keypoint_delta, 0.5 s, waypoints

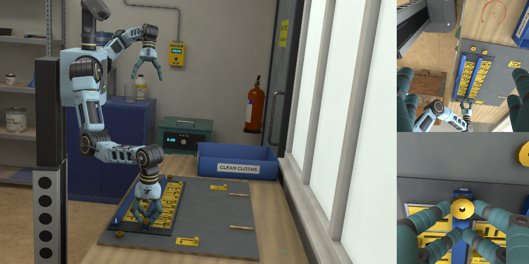R -129 601 1243, -1 100 8, -100 -1 -1, 19, tips 18 -18 130, 19 17 130, -19 5 127, -19 -7 127. L -228 208 1928, 3 94 -34, 100 1 10, 112, tips 19 66 131, 19 -66 131, -19 -66 131, -19 66 131. Base. Camera 652, 2 23 97, 100 -7 0

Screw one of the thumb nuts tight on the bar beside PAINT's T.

R505501498491499488527499513t500511496i499481492m500491495r500509495 L500500499 B500500500
